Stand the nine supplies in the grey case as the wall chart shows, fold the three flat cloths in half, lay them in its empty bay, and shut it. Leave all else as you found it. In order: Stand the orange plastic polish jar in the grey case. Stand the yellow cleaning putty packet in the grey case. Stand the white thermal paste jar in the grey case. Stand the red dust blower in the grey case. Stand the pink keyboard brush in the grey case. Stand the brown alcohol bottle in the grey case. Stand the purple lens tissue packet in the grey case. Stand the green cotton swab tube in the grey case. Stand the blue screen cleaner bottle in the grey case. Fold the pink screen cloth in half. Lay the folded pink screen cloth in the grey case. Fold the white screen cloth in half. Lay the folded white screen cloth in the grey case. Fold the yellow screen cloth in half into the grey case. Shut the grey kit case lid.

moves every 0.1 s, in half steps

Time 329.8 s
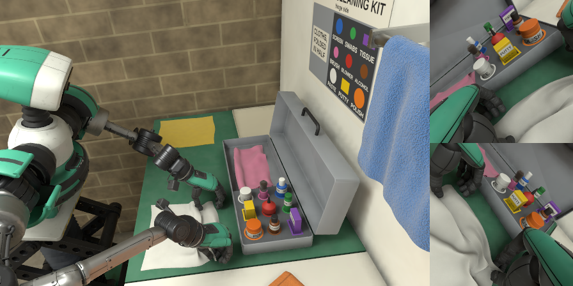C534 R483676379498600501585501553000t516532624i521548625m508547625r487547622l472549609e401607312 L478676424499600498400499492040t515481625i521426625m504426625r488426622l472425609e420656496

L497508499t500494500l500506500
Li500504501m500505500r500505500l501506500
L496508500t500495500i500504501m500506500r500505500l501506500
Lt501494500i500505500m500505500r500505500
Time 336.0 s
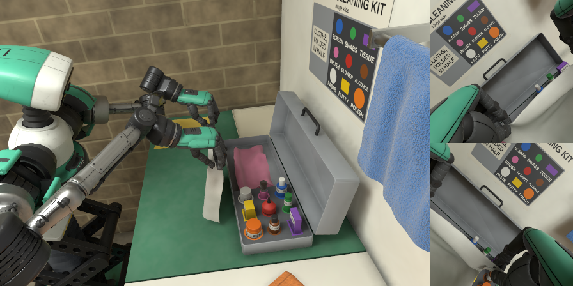C534 R490617406532595505592468522000t515532624i521548625m508547626r487547622l472549609e413589322 L487617453532595499406532510000t516463623i522452625m503456624r487453622l472451609e426630521

R514466552499500492500 L515466554501500491500
R516470556500500494500 L516470556502500493500e480488536
R517476558502500493500 L517476560502500495500e478490537
R519480559502500493500 L520478561500498494500e477494535
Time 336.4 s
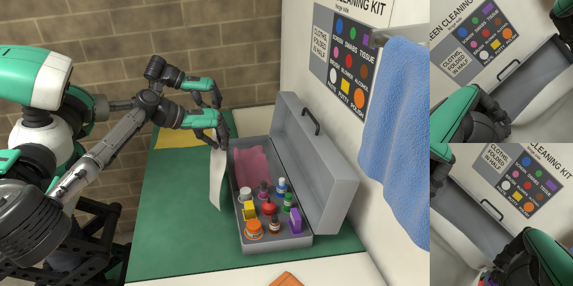C534 R493610417536593505590463522000t515532624i521548625m508547626r487547622l472549609e420583331 L491611465537593500407537510000t516463623i522452625m503456624r487453622l472451609e422628528

R521482558500500494500 L520482561500500494500
R521482558500500494500 L522480560500500494500
R521482558502500493500 L522482560500500494500
R526484554502500493500 L527486556502500493500
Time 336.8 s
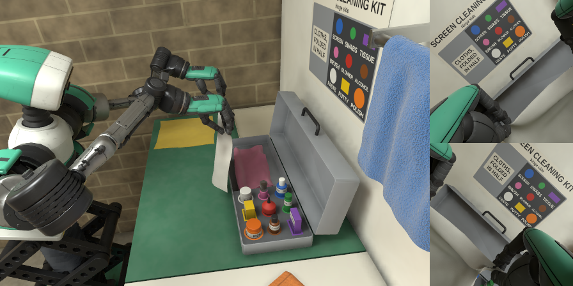C534 R498607430540591505589460522000t515532624i521548625m508547626r487547622l472549609e426580342 L495607477541591500409541509000t516463623i522452625m503456624r487453622l472451609e418628534

R533488550502500493500 L531488550
R540492540 L538492543500500496500
R546496534500498496500e516494541 L546494535500500494500
R553500526500498496500 L554500528
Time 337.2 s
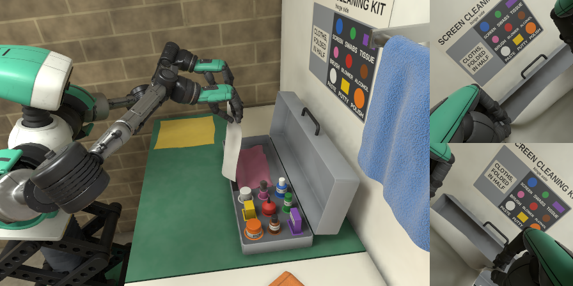C534 R506605439543590505587457522000t515532624i521548625m508547626r487547622l472549609e431578351 L503605486544590500411544510000t516463623i522452625m503456624r487453622l472451609e416627536

R560504521500500496500 L558504522500500496500
R564508515500500496500 L562506516500500496500
R564508515502500493500 L564508515500498496500
R565508513 L564508515500498496500
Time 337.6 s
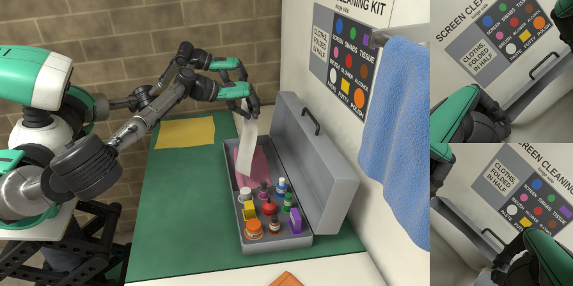C534 R519605443546589505586454522000t515532624i521548625m508547626r487547622l472549609e435580359 L516606490546589500412546510000t516463623i522452625m503456624r487453622l472451609e419627533

R565508513500500496500 L564508515500500496500
R561506512500500496500 L559506513500500496500
R552506512500500496500 L552506512500500496500
R542506507500500496500 L542504509500500496500
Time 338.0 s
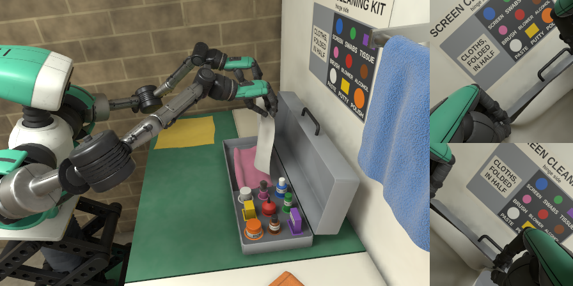C534 R531607446548588505585452522000t515533624i521548625m508548626r487547622l472549609e438583368 L528607493548588500413547510000t516463623i522452625m503456624r487453622l472451609e423626529

R532504505 L530502505500500496500
R520502501 L519502503
hold
R502500499
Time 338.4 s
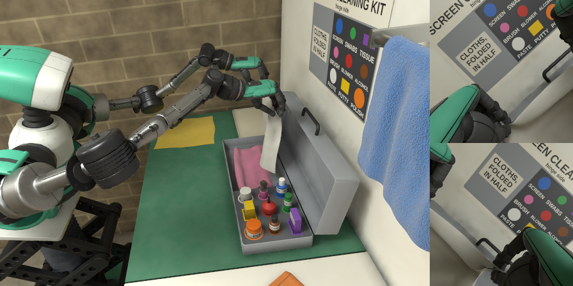C534 R535607447549587506584451522000t515533624i521548625m508548626r487547622l472549609e439585371 L533608494549587501413549510000t516463623i522452625m503456624r487453622l472451609e424625527

hold
hold
hold
hold
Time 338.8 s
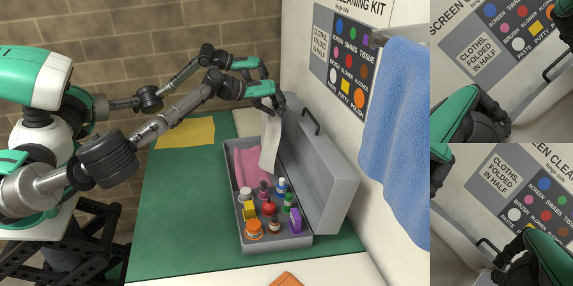C534 R536607447549587506584451522000t515533624i521548625m508548626r487547622l472549609e439585371 L533608494549587501413549510000t516463623i522452625m503456624r487453622l472451609e424625527

hold
hold
hold
hold
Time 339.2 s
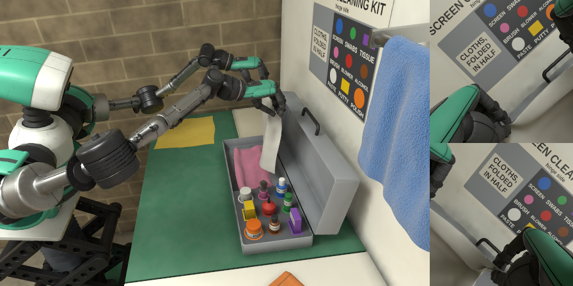C534 R536607447549587506584451522000t515533624i521548625m508548626r487547622l472549609e439585371 L533608494549587501413549510000t516463623i522452625m503456624r487453622l472451609e424625527

hold
hold
hold
hold
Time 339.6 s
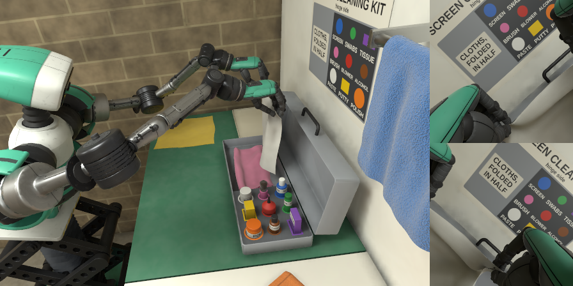C534 R536607447549587506584451522000t515533624i521548625m508548626r487547622l472549609e439585371 L533608494549587501413549510000t516463623i522452625m503456624r487453622l472451609e424625527

hold
hold
hold
hold
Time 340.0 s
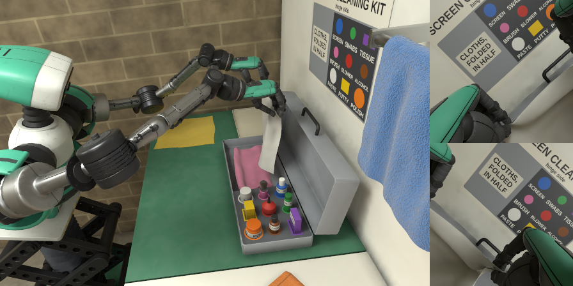C534 R536607447549587506584451522000t515533624i521548625m508548626r487547622l472549609e439585371 L533608494549587501413549510000t516463623i522452625m503456624r487453622l472451609e424625527

hold
hold
R499500498
R502502499 L503502501
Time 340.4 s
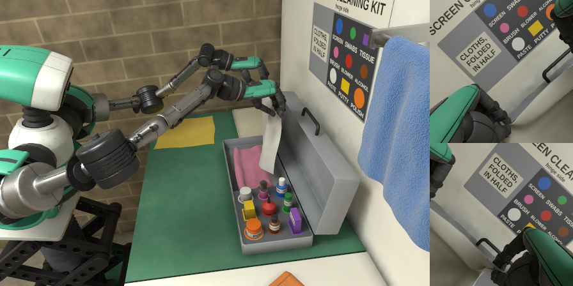C534 R536607447549587506584451522000t515533624i521548625m508548626r487547622l472549609e439585371 L533608494549587501413549510000t516463623i522452625m503456624r487453622l472451609e424625527

R506508500 L504508500
R512512502 L509514501
R516518502 L512518502e497502503
R516522502502500499500 L507524502
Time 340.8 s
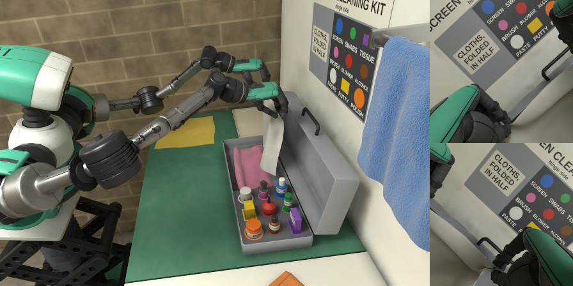C534 R537609447549587506584451522000t515533624i521548625m508548626r487547622l472549609e440586373 L534610494549587501413549510000t516463623i522452625m503456624r487453622l472451609e424626526

R512528502 L499526503
R502530499501500502500 L489528500501500502500
R491532499 L485526500500500504500
R484528498500500504500 L480528499500500506500
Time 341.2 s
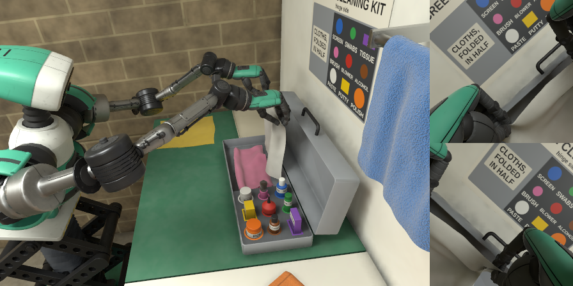C534 R539616448548587506585452522000t515533624i521548625m508548626r487547622l472549609e441589373 L533617494548588501413548510000t516463623i522452625m503456624r487453622l472451609e422628528

R480526497500500504500 L476524499500500506500
R475526497500500506500 L476524499500500506500
R473524498500500506500 L476522499498500507500
R473524496498500507500 L475522497498500507500
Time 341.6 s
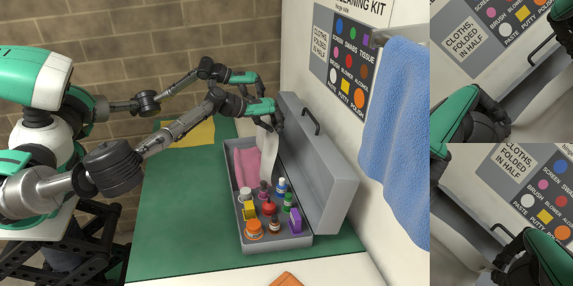C534 R534622447545589506587455522000t515532624i521548625m508548626r487547622l472549609e440590369 L528622494544590501411544510000t516463623i522452625m503456624r487453622l472451609e420631531

R473524496498500507500 L473522498500500506500
R473524498498500507500 L474524500500500506500
R473524498498500507500 L476524499498500507500
R473524498499500509500 L476522499498500507500
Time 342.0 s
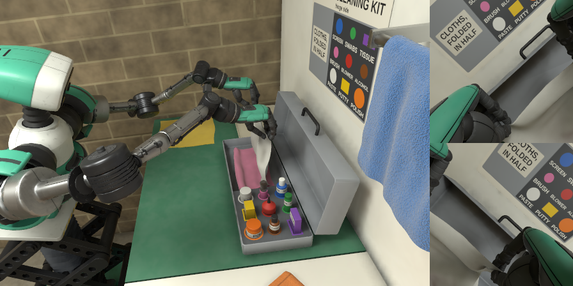C534 R528627447541591505589459522000t515532624i521548625m508548626r487547622l472549609e440590367 L523627494540592500409540509000t516463623i522452625m503456624r487453622l472451609e417634533

R473524498501500508500 L474522500500500506500
R473524498500500506500 L474522500500500506500
R473524496498500507500 L476524499500500506500
R473524496498500507500 L476524499498500507500
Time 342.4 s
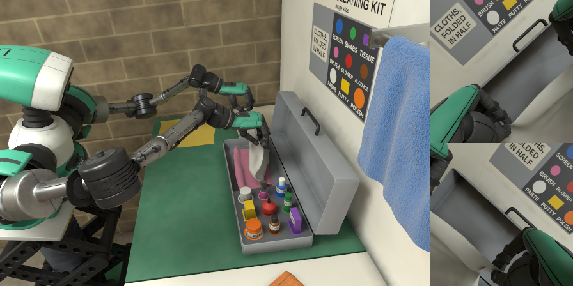C534 R522632446536593505590463522000t515532624i521548625m508547626r487547622l472549609e440591364 L518632493536593500407536509000t516463623i522452625m503456624r487453622l472451609e414636535

R473524498498500507500 L475524497498500507500
R473524498498500507500 L475522497500500506500
R473522498500500506500 L474522500500500506500
R471522498500500506500 L474522500500500506500
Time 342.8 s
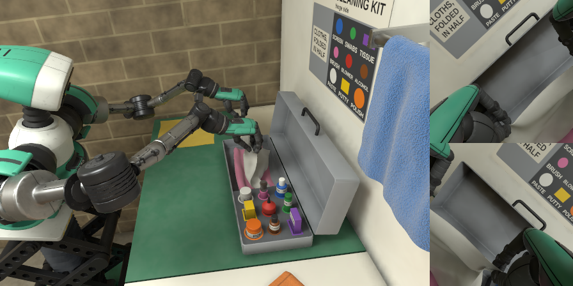C534 R517638446532595505592468522000t515532624i521548625m508547626r487547622l472549609e440592362 L512637493532595500406532509000t516463623i522452625m503456624r487453622l472451609e411638537

R471524498500500506500 L476522499500500506500
R473524498500500506500 L476524499500502506500
R473524498498498505500 L476524499498502505500
R473524496498500505500 L476524499498500505500
